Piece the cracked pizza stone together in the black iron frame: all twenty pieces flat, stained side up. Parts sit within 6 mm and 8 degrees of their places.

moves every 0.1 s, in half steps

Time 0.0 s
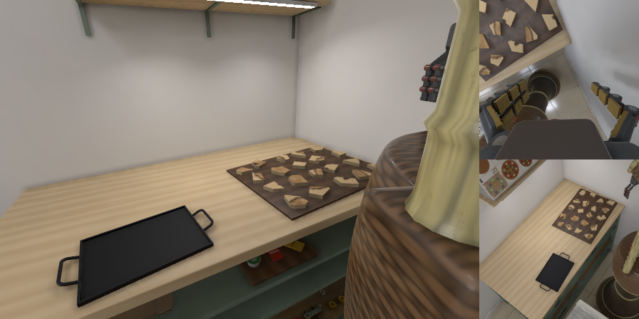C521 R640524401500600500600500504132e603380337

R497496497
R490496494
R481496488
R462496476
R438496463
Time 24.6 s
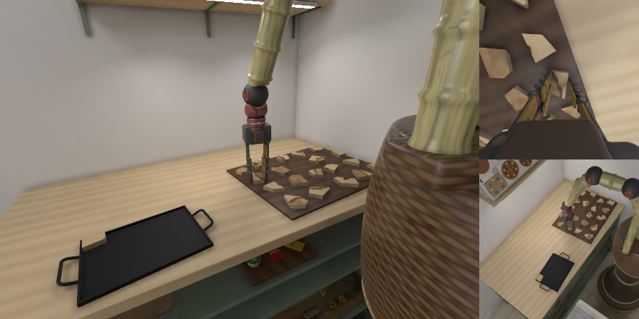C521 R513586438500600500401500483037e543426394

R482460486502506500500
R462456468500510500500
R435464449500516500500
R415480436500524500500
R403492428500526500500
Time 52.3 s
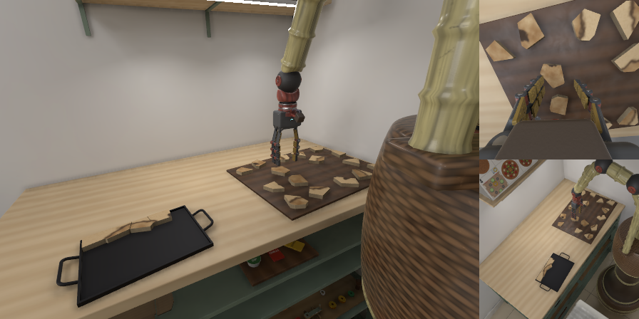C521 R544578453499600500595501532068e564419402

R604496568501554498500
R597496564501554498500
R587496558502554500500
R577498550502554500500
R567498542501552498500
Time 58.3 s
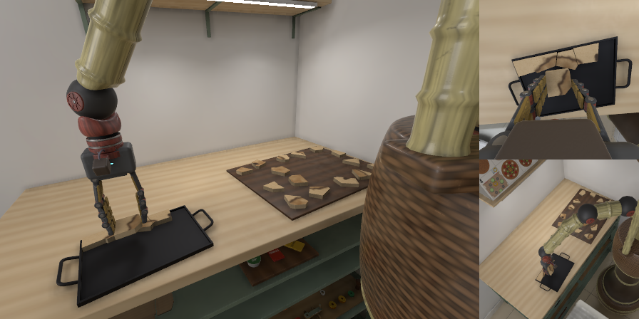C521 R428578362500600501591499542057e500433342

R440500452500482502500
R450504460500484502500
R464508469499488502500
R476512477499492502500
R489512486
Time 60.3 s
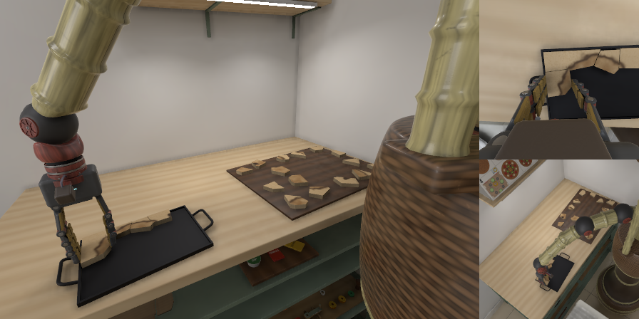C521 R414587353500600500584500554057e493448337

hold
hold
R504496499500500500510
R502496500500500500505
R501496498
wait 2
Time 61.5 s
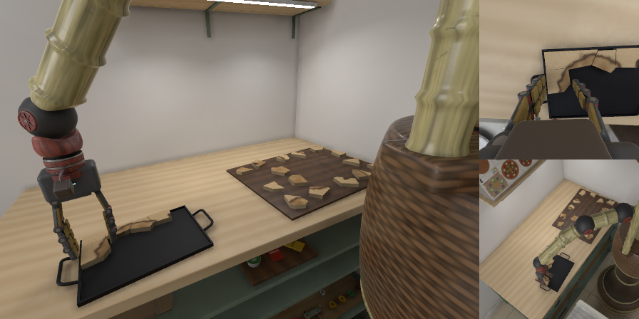C521 R415583353500600500584500554062e494444337

R573464530500500500491
R598474543500502500500
R617486551
R619492552
R619498550501502498500
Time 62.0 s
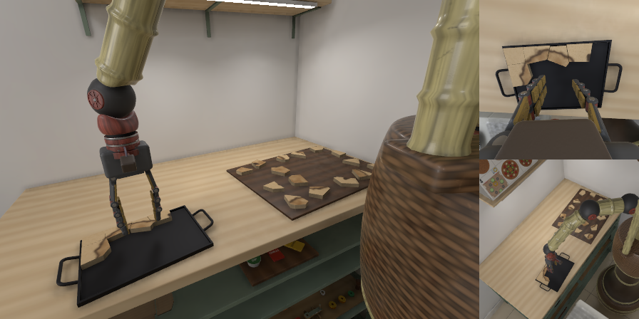C521 R438578364499600500585501553061e506426345

R617498551
R619498550501502496500
R619496550
R619498550501502498500
R619496552501502498500
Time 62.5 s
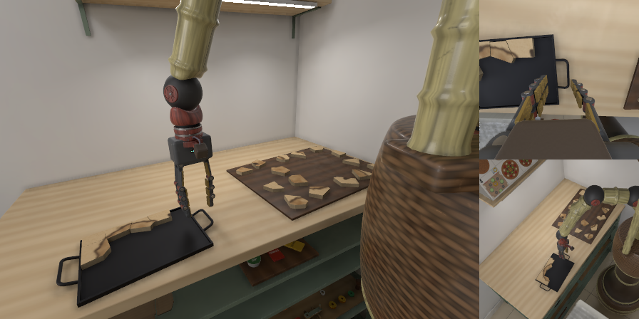C521 R470578378500600500586500552053e519416356

R619496552501502498500
R619498550501502498500
R619498550501502498500
R619496552501502498500
R619498552
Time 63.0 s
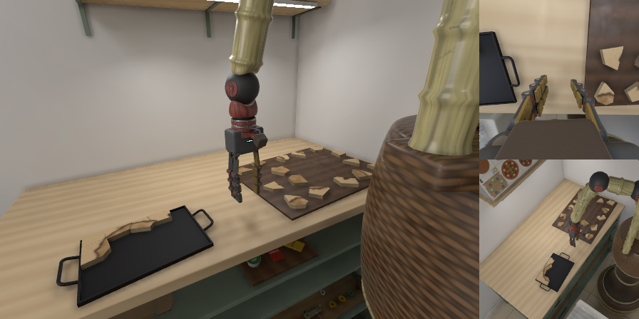C521 R502578392500600501587500550053e534411369

R619498552501502498500
R619498552
R619496552501502498500
R619496552
R617496553503502497500
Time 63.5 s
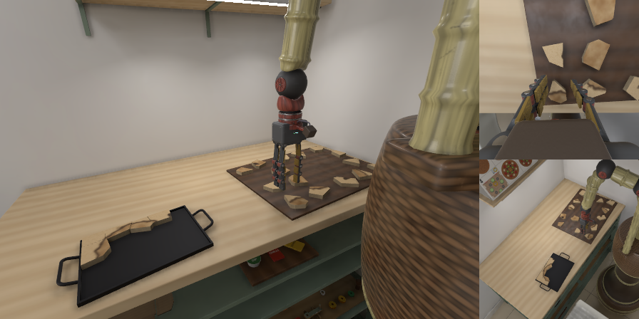C521 R537578408500600501587499549053e554408382

R617498553
R617498553501502496500
R619498552
R619496554501502498500
R619496554
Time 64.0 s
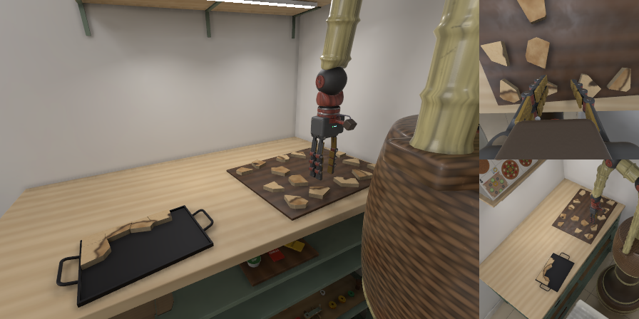C521 R569578422501600501588498547053e576408393

R619496554501502498500
R619496554
R620496556503502497500
R617498553
R613498552501502496500
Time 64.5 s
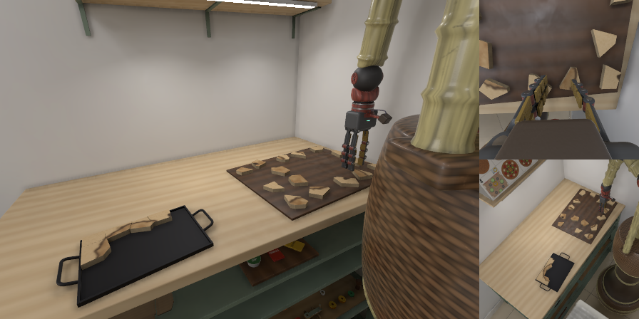C521 R601578436501600502589498546053e599410400

R604496548
R592496542501502498500
R580498537
R569500531501502498500
R555504526501502498500
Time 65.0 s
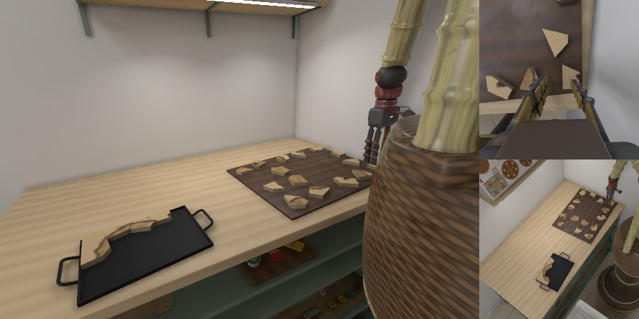C521 R625578447502600502590497544053e614414402

R539508520501502498500
R525512511
R511512504
R502506501
hold
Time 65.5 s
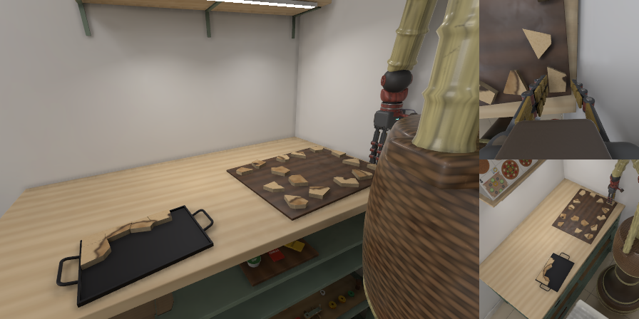C521 R631581450503600502590496544053e618418404

hold
hold
hold
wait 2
R497498497
Re499502523
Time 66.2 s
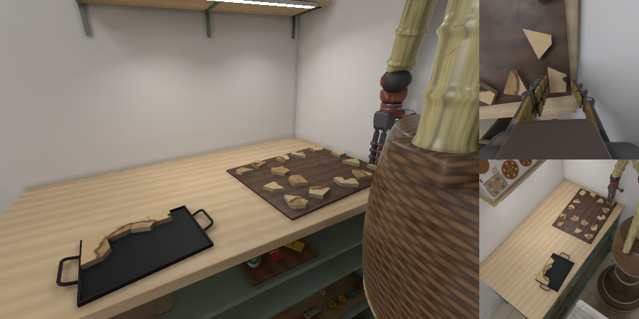C521 R631582450503600502590496544053e617418404

hold
hold
hold
R497506497
R497514495
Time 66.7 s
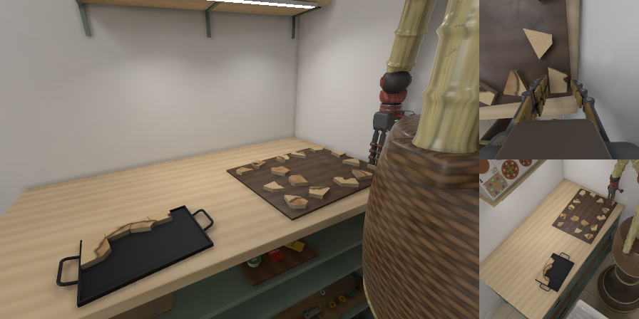C521 R631583450503600502590496543053e618418406

R499518496
R500516498500500500486
R500510498
R500504498
hold
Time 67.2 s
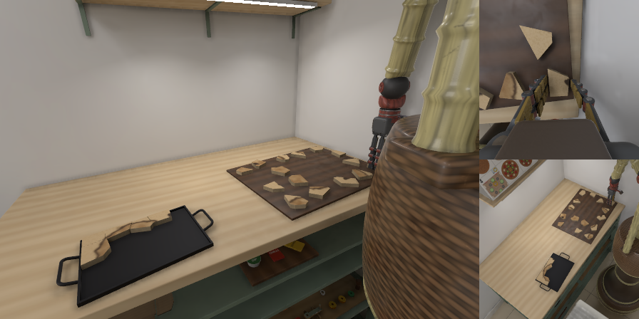C521 R631587450503600502590496544051e618421407

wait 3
R500496498
R500496498500500500493
R500496498500500500504
hold
hold
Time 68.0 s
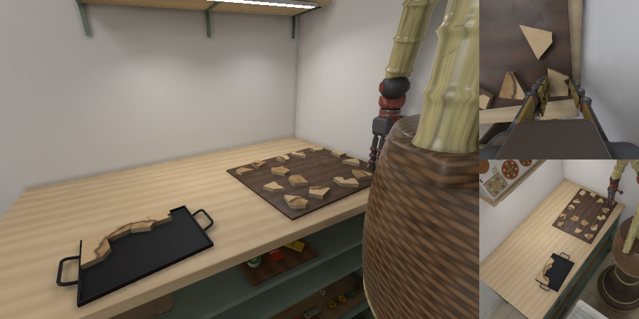C521 R631587450503600502590496544045e618421407

R500484498
R495472495500498500500
R477460489500492500500
R450458481498480500500
R417466472498464500500
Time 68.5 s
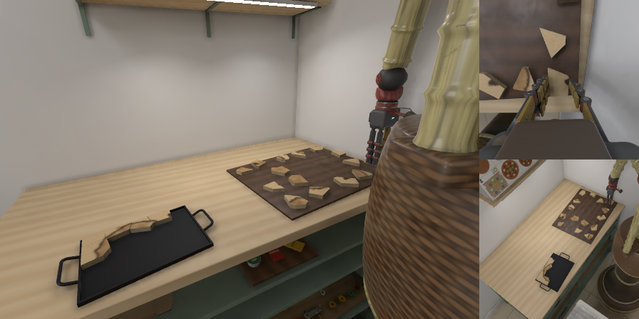C521 R623579447503600502585497553045e614415404

R392482461498450500500
R381492458498444500500
R381494458498442500500
R383496457498442500500
R383498457499442502500
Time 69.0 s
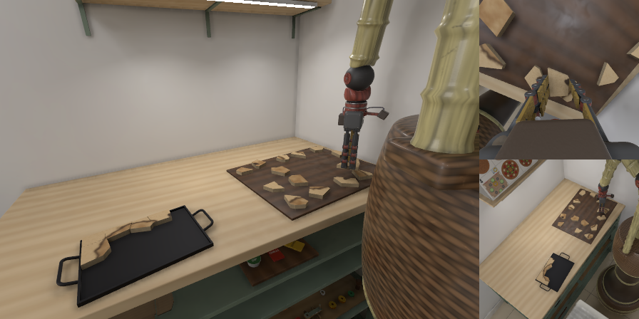C521 R591578436503600502546497589045e593410401

R383498455497442503500
R383496457497442503500
R384498459499440502500
R384498459499440502500
R383498457499442502500
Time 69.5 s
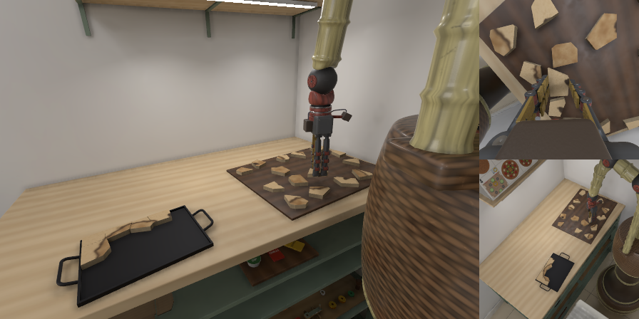C521 R559578426503600502492498600045e570409395

R383498455499442502500
R385498457497442503500
R383496457497442503500
R384496459499440502500
R383498457499440502500
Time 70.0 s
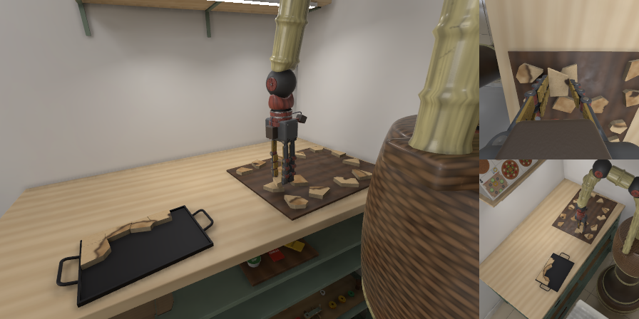C521 R527578414502600501441500581045e549409386

R383498457499442502500
R382496460499442502500
R383496457497442503500
R383496457497442503500
R382496460499440504500
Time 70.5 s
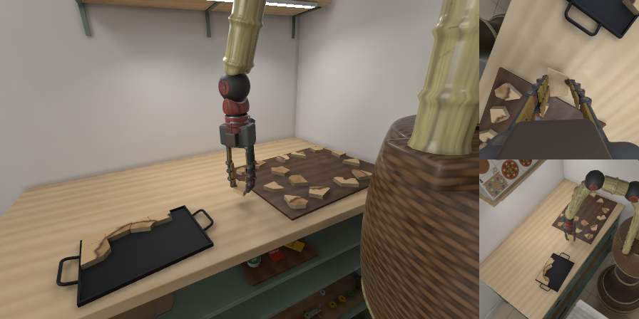C521 R495578403502600501407501538045e530413375

R384496459499440504500
R388496460499442502500
R392496461499442502500
R404498465499442502500
R417498470499442502500
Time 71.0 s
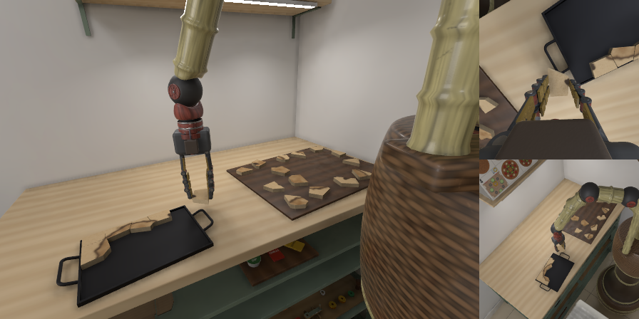C521 R466578393501600501401501483045e516420365

R429500476499442504500
R440502479499446504500
R457510483500458502500
R471514488500474502500
R486512493500488502500
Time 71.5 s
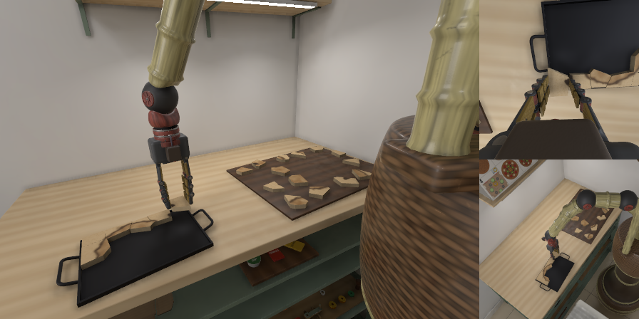C521 R453581389500600500415500447045e509426361

R497508497
R501502498
R503498497500500500500
hold
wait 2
R502496500
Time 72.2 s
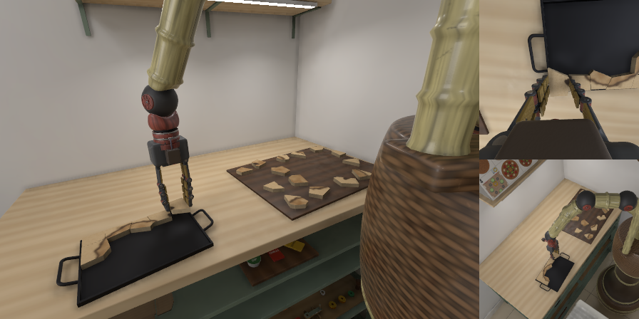C521 R453582389500600500416500447045e509428361

R504496501
hold
hold
hold
R503498497
R506504499500498500500
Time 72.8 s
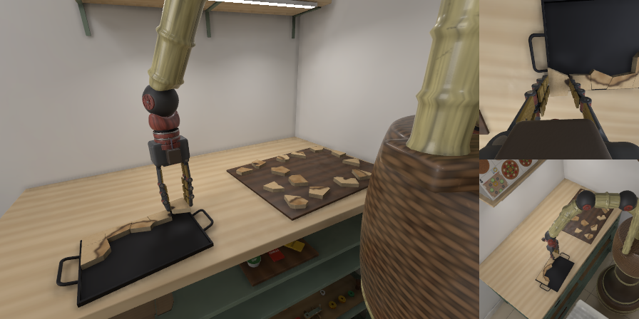C521 R453583389500600500415500447045e509428361

R506506499
R503506497
R499504496
R497504495
R497502497
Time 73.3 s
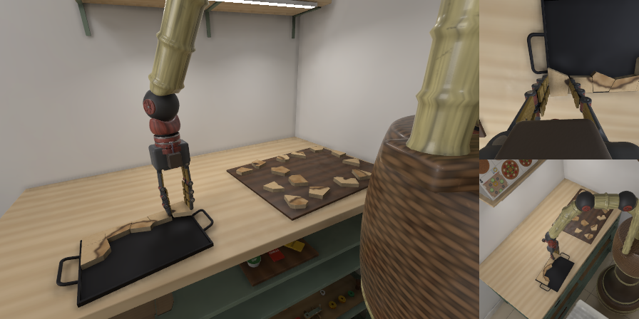C521 R453585389500600500416500446045e508430361

R501500498
hold
hold
hold
hold
R501498498
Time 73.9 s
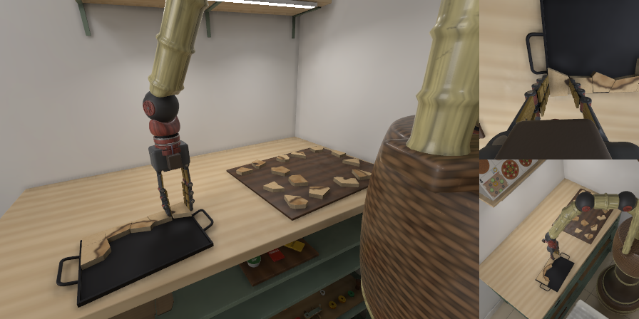C521 R453586389500600500416500446045e508430361

Re486504503
R503496495
hold
hold
hold
R502496500500500500510
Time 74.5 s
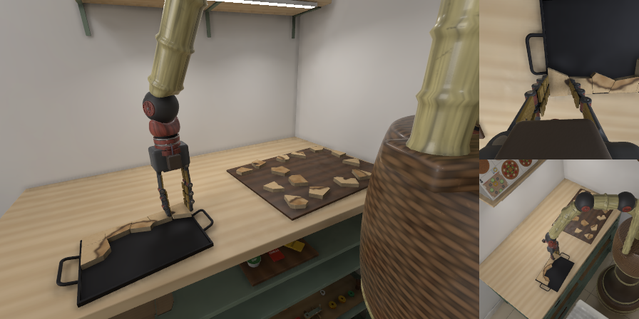C521 R453586389500600500416500446045e507430361

R502496500500500500506
hold
hold
hold
hold
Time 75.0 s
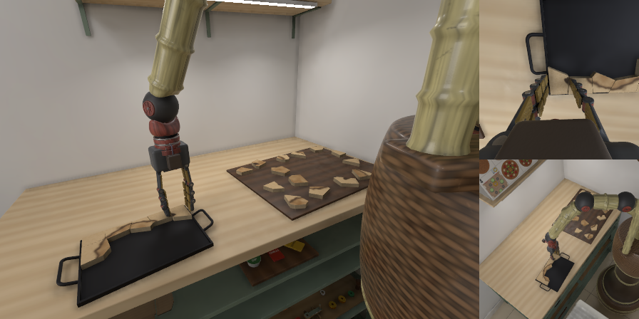C521 R453586389500600500416500446051e507430361

R501490498
R501478498
R511468510500504500500
R528462531500510500500
R546466557500518500511
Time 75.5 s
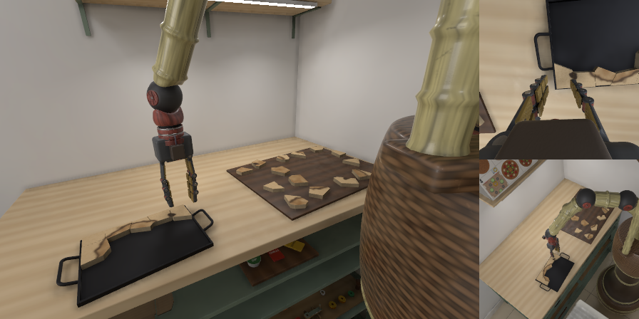C521 R456580393500600500413500450051e510425363

R562476580500528500500
R573490592500536500500
R573494594500538500500
R573496594502538500500
R573494594502538500500
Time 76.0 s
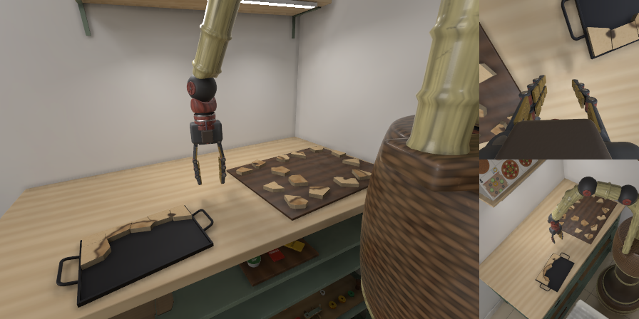C521 R473578416499600500402499478059e522423378

R573496594501538498500
R573496594501536498500
R574496596502536500500
R576496595502538500500
R573496592502538500500
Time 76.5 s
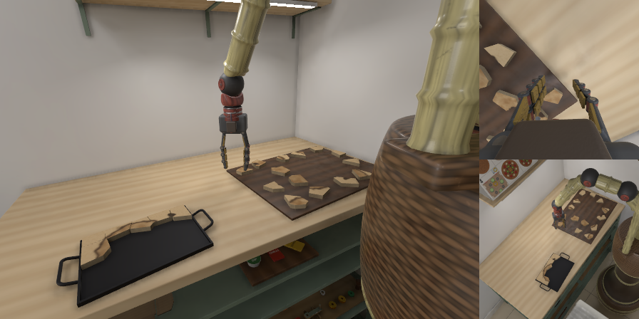C521 R495578445500600500402500518062e534425393

R569496587502538500500
R564496580501538498500
R558496573501538498500
R548496563502536500500
R543500552502536500500
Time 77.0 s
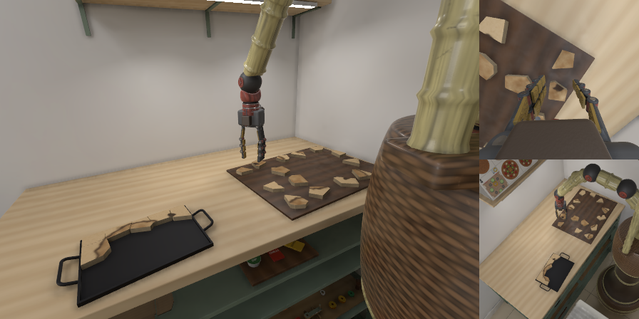C521 R511578466500600500414500551062e545429404

R534504541502532500500
R526510531502522500500
R517510519502514500500
R508508506
R504504499
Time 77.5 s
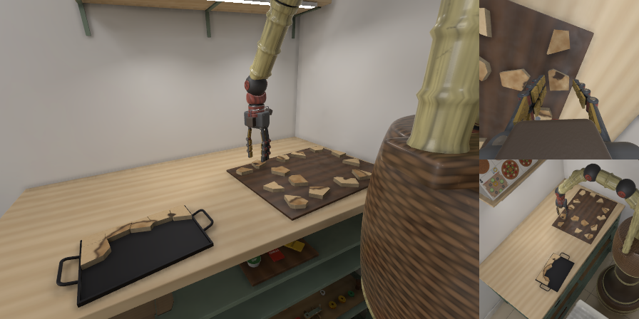C521 R515581472500600500423500564062e548434408

R503500497
hold
hold
hold
R502504500
R504514499
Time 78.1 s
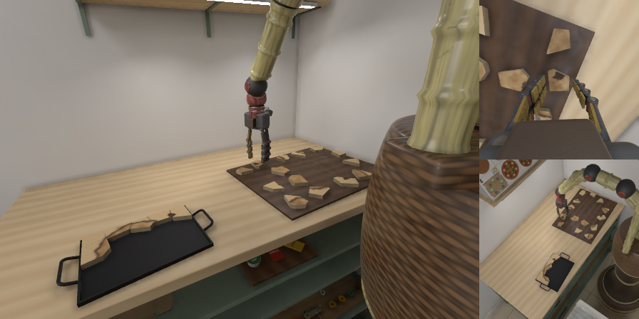C521 R516583472500600501423500563062e548435408

R504518499
R504516499500500500482
R501510498
R501502498
hold
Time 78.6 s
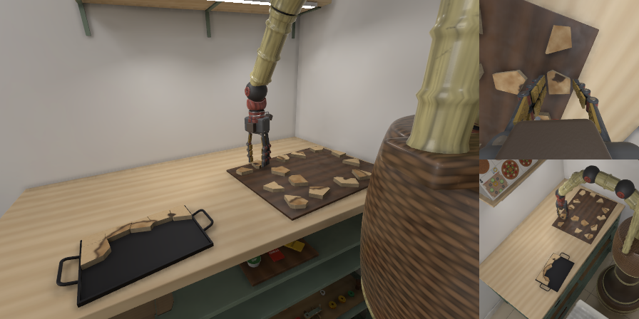C521 R516587472501600501423500563062e548438409

hold
hold
hold
hold
hold
hold
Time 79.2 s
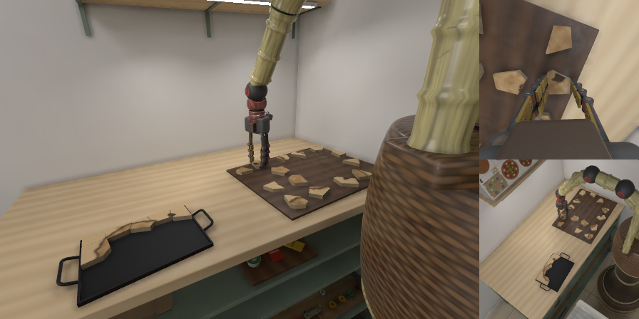C521 R516587472501600501423500563051e548438409

R501486498
R499472496500498500500
R487460480500494500500
R472456459500488500500
R449466432500480500500
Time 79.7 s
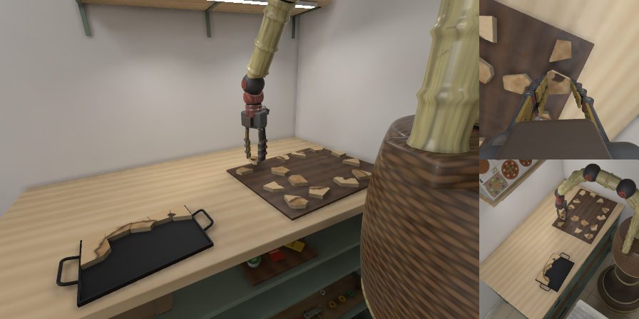C521 R511579467500600501419500558051e547431406

R433478413500472500500
R426492402498470500500
R426494404498468500500
R427496406498468500500
R427496406498468500500
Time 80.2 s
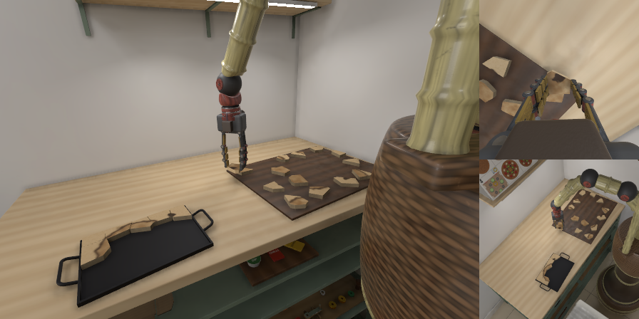C521 R490578441501600501405501532051e534425392

R428496402499468502500
R426494404499468502500
R426494404498468500500
R426496404498468500500
R426496404500468502500
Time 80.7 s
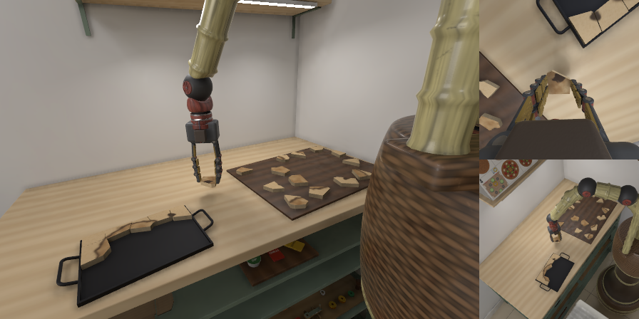C521 R471577418501600501400501505051e521424377

R426496404500468502500
R428496402498468500500
R426496404498466500500
R426496404499468502500
R427496406499468502500
